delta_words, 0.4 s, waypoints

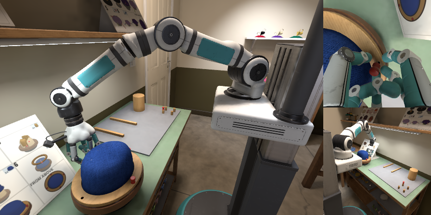R -277 439 499, 20 97 -10, 14 7 99, 23, tips 0 -30 145, 28 -9 146, 10 10 144, -9 11 144, 20 6 93. Base. Camera 1349, 1 40 92, 100 -2 0

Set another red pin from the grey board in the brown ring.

R right 0 tipaway 0 open 17t500494502i500500500m506509499r494509499l498500502 B500500500
